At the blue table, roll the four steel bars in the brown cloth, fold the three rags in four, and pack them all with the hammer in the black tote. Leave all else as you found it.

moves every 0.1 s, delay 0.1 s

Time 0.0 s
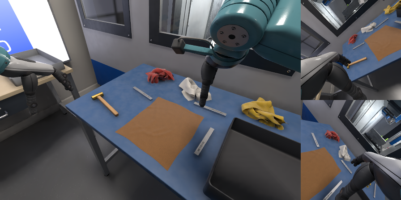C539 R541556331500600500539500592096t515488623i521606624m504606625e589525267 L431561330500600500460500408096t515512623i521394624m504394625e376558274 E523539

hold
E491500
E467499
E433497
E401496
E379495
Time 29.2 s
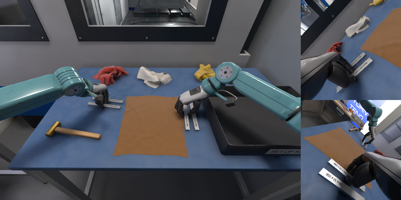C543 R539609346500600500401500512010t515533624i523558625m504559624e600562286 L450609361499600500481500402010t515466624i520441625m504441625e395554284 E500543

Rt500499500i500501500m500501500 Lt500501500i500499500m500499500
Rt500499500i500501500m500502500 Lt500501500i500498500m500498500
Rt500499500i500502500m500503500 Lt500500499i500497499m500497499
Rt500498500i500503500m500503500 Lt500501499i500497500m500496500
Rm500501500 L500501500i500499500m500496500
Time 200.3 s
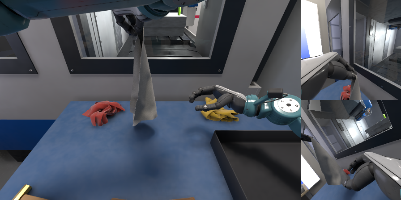C535 R539566339405527486483491598030t515524624i521569625m504570625e623567260 L494514348507568573591526467000t514456625i521449626m505451624e444501288 E500536

L499500500500502500500e496495497
L499500499500505501500e491493496
R500500499 L499500498500508501500
R501500498500500501500 L498500497499510501500
R501501498 L497500497499513501500
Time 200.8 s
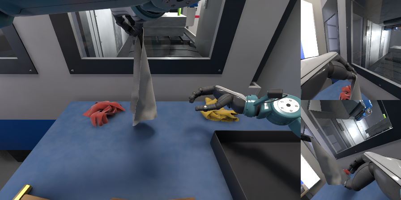C535 R539566339404526486483491598030t515524624i521569625m504570625e623567259 L493514348515568571585527455000t514456625i521449626m505451624e439500287 E500536

R501501498499499501500 L497500497499516501500
R501501498 L497500496500517501500e470501496
R501501498 L497500496500517502500
R501501497500500501500 L497499496500517502500
R501500498 L497499497499517502500
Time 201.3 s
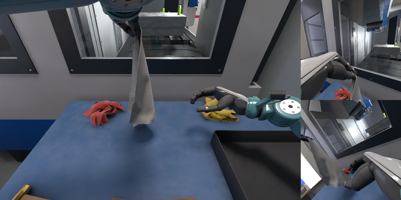C535 R539566338404525485482492598030t515524624i521569625m504570625e624568258 L493514345532569564569529434000t513455625i521449626m505450625e424501286 E500536

R501500498499500501500 L497500497499517501500
R501500498499499501500 L497500497500517501500
R501501498499499501500 L497500497500517502500
R501501498 L497500497499517502500
R501501497500500501500 L497501497499517502500e477509493
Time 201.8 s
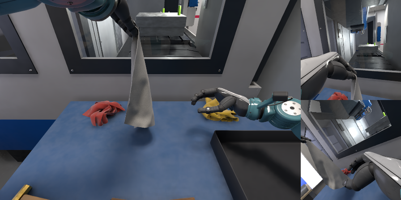C535 R540566336404523484482493598030t515524624i521569625m504570625e624568257 L492514343548571551544531416000t513455625i521449626m504449625e410507284 E500536

R501501497 L497500498499517501500
R501501497499499501500 L498500497500517501500
R501501498499499501500 L498500497500517502500
R501501497 L498500496501517502500
R501501496500500501500 L498500494501517502500
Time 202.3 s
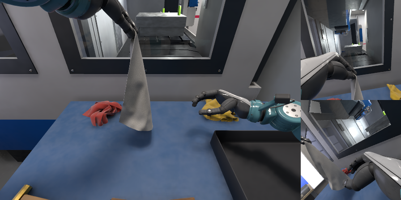C535 R541567335404521483481493598030t515524624i521569625m504570625e624569256 L491514341559573534515532406000t512455625i521450626m504448625e400513281 E500536

R501501496499499501500 L498501493501516502500
R501502495499499501500 L498501494501516502500
R501502495499499501500 L499501494502517502500
R501501495499500502500 L499500493502517502500e491508496
R501501495 L499500493502517502500e494506497
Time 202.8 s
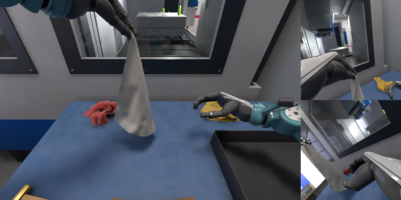C535 R541568332403519482480494598030t515524624i521569625m504570625e625569254 L490515337564575518486535407000t512455625i521450626m504448626e394518279 E500536

R501501495499499501500 L499500492502517502500
R500502495 L499501493502517502500
R500502495499499501500 L499500493502517502500
R501502495 L500501492502517503500
R501502495499499501500 L500501493502517503500
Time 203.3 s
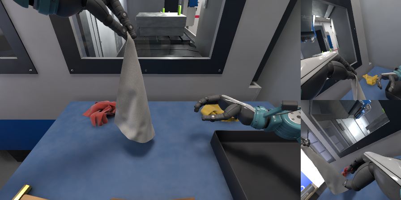C535 R541568330403517480479495598030t515524624i521569625m504570625e626570252 L490515332564577501457537417000t512454625i521450626m504448626e393523280 E500536

R501502495 L500501493502517502500
R501502495499499501500 L499500493503517502500
R500501495 L500500492503517502500
R500501495499499502500 L500500493502517502500
R501502496 L500501493502517501500
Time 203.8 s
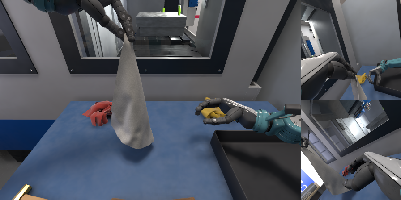C535 R542569327403515479478497597030t515524624i521569625m504570625e627570250 L490515327559579485433538436000t512454624i521450626m504447626e397527284 E500536

R501502496 L500501493502517501500e510505508
R500502495499499501500 L501501493503517500500e511503508
R500501495 L501500494503517500500
R500501496 L501501494502517500500
R500502496499500501500 L501501494502517500500
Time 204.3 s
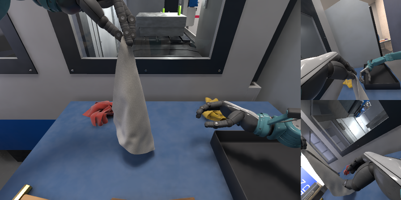C535 R542570325403513477477497597030t515524624i521569625m504570625e627571248 L490515323552581472417540462000t512454624i521450626m504447626e404530289 E500536

R500502496499499501500 L501501494502516500500
R500502495 L501501493502516500500
R500502495499499500500 L501501493503517500500
R500502495e500504496 L501501493503517499500
R500501496499500501500e499505496 L501500493502517499500
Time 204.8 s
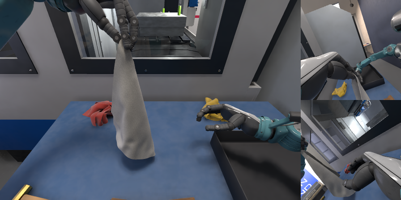C535 R542571322404511476476499597030t515524624i521569625m504570625e627571246 L490516319543582461410542490000t512454624i521450626m504447626e413530293 E500536

R500501496499499501500e500503497 L501500493502517500500
R500501495499499501500e500500498 L502500493503517500500
R500502496 L502501493503517500500
R500502496500500501500 L501500493502515500500
R500502497 L501501495501512500500
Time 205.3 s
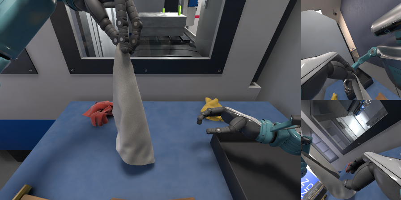C535 R542571320404510475475499597030t515524624i521569625m504570625e627572245 L490516316530583454412543519000t512454624i521450626m504447626e424528297 E500536

R500501498499499501500 L501501496501509500500
R500500498 L500500497501507500500
hold
hold
hold
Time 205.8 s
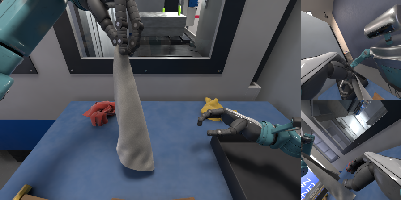C535 R542572319404508474474500597030t515524624i521569625m504570625e628573244 L490516314526584452414543528000t512454624i521450626m504447626e428527297 E500536

hold
hold
hold
R500500501
hold
hold
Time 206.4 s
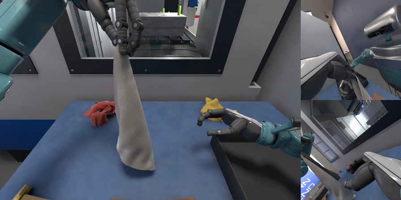C535 R542572319404508474474500597030t515524624i521569625m504570625e627573244 L490516314526584452414543528000t512454624i521450626m504447626e428527297 E500536

hold
hold
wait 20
R497500503500498500500t500501500i500499500m500498500
R493500506500496500500t500504500i500498500m500499500 L500499500
R487501510500493500500t500501500i500499500m500498500 L500498500
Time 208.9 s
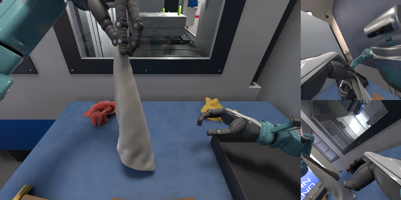C535 R541572320404508472472500596029t515525624i521569625m504569625e626574247 L490516314526584452414542528000t512454624i521450626m504447626e428527297 E500536

R483502513500491500500t500503500i500498500 L501496500
R479502517499488501500t500499500i499500500 L501496500
R475502520499487501500 L500496500
R473502521500486501500i500501500 L499495500
R473502519500486501500 L500495500501501500500
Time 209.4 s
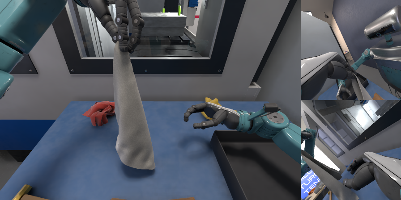C535 R531573328412507454454500589026t515526624i521568625m504567625e612580266 L490514314526584452414542528000t512454624i521450626m504447626e429525297 E500536

R474502516499487501500 L500495500
R474502513500489500500 L500496500
R474502509500491500500 L500496500
R475501506500492500500 L500496500
R475502504500492500500 L500496500
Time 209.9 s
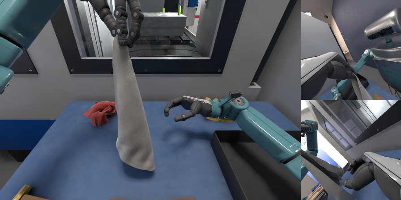C535 R517574334424505436436500576027t515526624i521568625m504567625e594579281 L490512314525584453414542529000t512454624i521450626m504447626e431523297 E500536

R476502502499493501500 L500496500
R479502501499494501500 L500497500
R483502501500495500500 L500497499
R487501501500497500500
R491500500500498500500 L500499500
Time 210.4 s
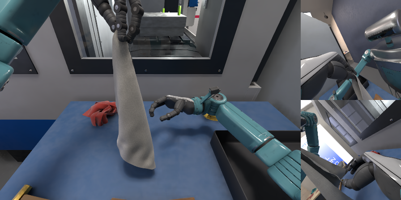C535 R507575335432504427427500568027t515526624i521568625m504567625e582577287 L490510314525584453414542529000t512454624i521450626m504447626e432522297 E500536

R495500500
hold
hold
hold
hold
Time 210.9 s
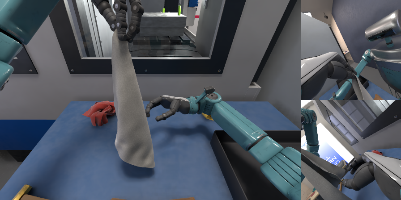C535 R505574335432504426426500568027t515526624i521568625m504567625e581577287 L490510314525584453414542529000t512454624i521450626m504447626e432522297 E500536

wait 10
R499500498
R497500495
R494501491500499500500
R493501489
R492500488
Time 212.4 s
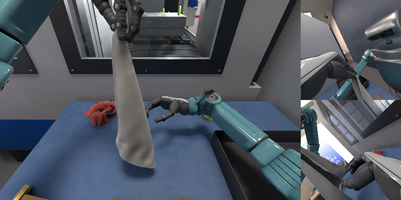C535 R503575332433504426426500567027t515526624i521568625m504567625e582579286 L490510314525584453414542529000t512454624i521450626m504447626e432522297 E500536

R492500489e506504496
R491500491e504502498
R490500493
R489500494
R489501495
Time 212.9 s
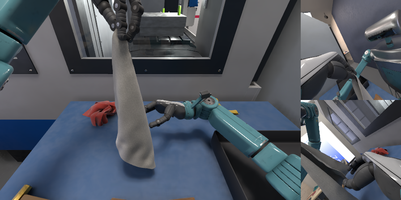C535 R498575327433504426426500567027t515526624i521568625m504567625e583581285 L490510314525584453414542529000t512454624i521450626m504447626e432522296 E500536

R490501495
R490500495
R492500496
R494500497
R497500499
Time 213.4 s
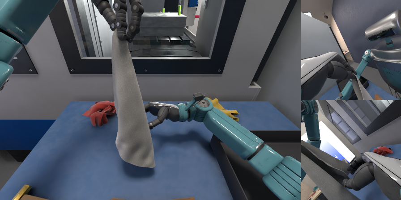C535 R494575325433504426426500567027t515526624i521568625m504567625e582582284 L490510314525584453414542529000t512454624i521450626m504447626e432522297 E500536

hold
hold
Rt500502500i500498500m500497500
Rt500504500i500495500m500495500
Rt500504500
Rt500504500i500495500m500495500
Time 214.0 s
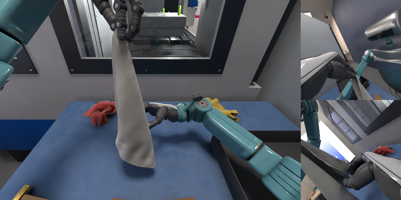C535 R493575325433504426426500567020t515529624i521564625m504563625e582582284 L490510314525584453414542529000t512454624i521450626m504447626e432522297 E500536

Rt500504500i500495500m500495500
Ri500495500m500495500
Rt500503500i500495500m500495500
Rt500504500i500495500m500495500
Ri500495500m500495500
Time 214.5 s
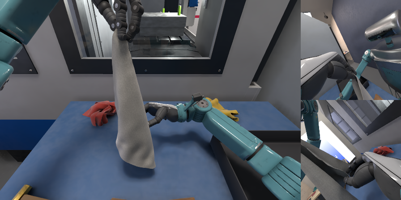C535 R493575325433504426426500567008t515534624i521557626m504556625e582582284 L490510314525584453414542529000t512454624i521450626m504447626e432522297 E500536

Rt500504500i500495500m500495500
Rt500504500i500494500m500495500
Rt500504500i500494499m500495500
Rt500504500i500494498m500495499
Rt500505500m500496500
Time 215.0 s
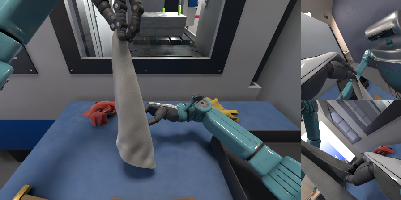C535 R493575325433504426426500567000t515537625i522551626m504549626e582582284 L490510314525584453414542529000t512454624i521450626m504447626e432522297 E500536

Rt500505500
Rt501513495i499492497m500495497
Rt502525490i497484494m501491495
Rt504533484i497478490m501488493
Rt503531485i495480490
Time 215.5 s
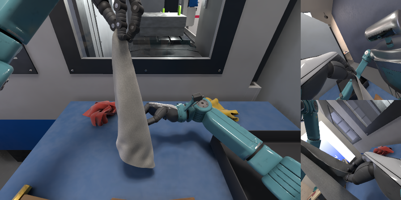C535 R493575325433504426426500567000t516539625i524548625m505546625e582582284 L490510314525584453414542529000t512454624i521450626m504447626e432522297 E500536

Rt503531485
Ri496481490
Rt504531485
hold
Ri496480490
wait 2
Rt504532485
hold
R501499500 L500500500499499501500
R503498501501501499500 L499501500499497501500
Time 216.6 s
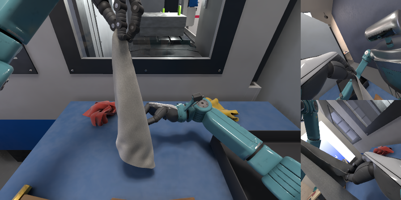C535 R493575325433504426426500567000t515540625i522548625m504545625e582582284 L490510314525584452414542528000t512454624i521450626m504447626e432522297 E500536

R506497501502503499500 L498503500499494501500e485503499
R509495501503504498500 L497505501498492500500
R512494502503504497500 L496506501498490501500
R514492504504505497500 L495508501497487501500
R515492503504505497500 L494509501497485502500
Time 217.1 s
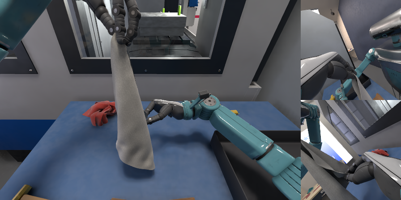C535 R498572326428510431431499572000t515540625i522548625m504545625e589580283 L488513315531583454410541512000t512454625i521450626m504448626e421526295 E500536

R516491503505506497500 L494509501497485502500
R517491503505506497500 L495508501496485502500
R517490502505506496500 L496508501496485501500
R516489500505506495500e523486494 L496508502496485501500
R516488499505507494500 L496507502496485501500
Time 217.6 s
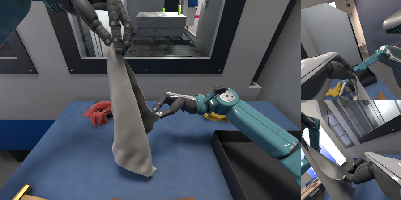C535 R506567327422522441439497579000t515540625i522548625m504545625e599576280 L486517315541581459409538484000t512454625i521450626m504448626e408531291 E500536

R517486498506507493500 L498506501496485500500
R517486497506507492500 L499506501496485500500e479502488
R517484496507508492500 L499506501496486500500
R518484496507508492500 L498506502495485500500
R518484496506508492500 L499507502495485500500
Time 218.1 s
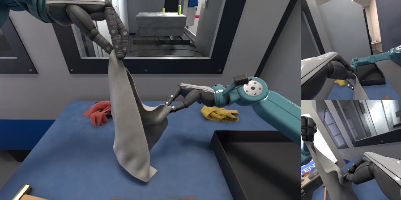C535 R515560326419539456450495587000t515540625i522548625m504545625e612566275 L486520316551579465416535458000t512454625i521450626m504448626e398533285 E500536

R517485495506508492500 L499506502495485500500
R516485495506507492500m501492495 L499506501496485500500
R517485496506507492500 L499506500496485500500
R516484496506508491500 L499506501495485500500
R516484495506508491500 L500506501495485500500
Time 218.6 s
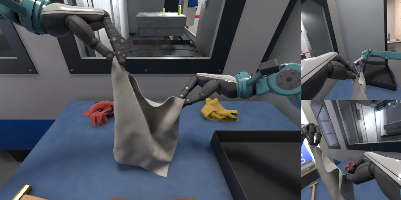C535 R524553325421555473462492592000t515540625i522548625m504544624e621555269 L486524317559576473431530434000t513455625i521450626m504448625e390533279 E500536

R515484495506508491500 L500505501496485500500
R515485495505508491500 L500505500497485499500e489493487
R514484495504509490500 L500505500497485499500e491491488
R513484494503509490500 L501505500497485499500e492491489
R512485495503509490500 L502506500496485498500e494492491
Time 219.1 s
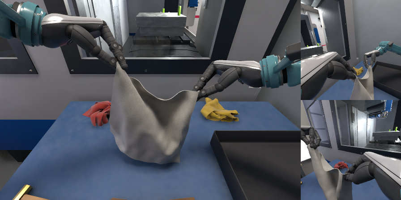C535 R532545323429570490475489596000t515540625i522548625m504544624e625546264 L486527318566574485452526416000t513455625i521450626m504449625e385529273 E500536

R512485495503509490500 L502505500496485498500
R512484494503509489500 L501505499497485498500
R512484495504509489500 L501504499497485498500
R512484495504509490500 L502505500496485498500
R512485495503509490500 L502505500496484499500
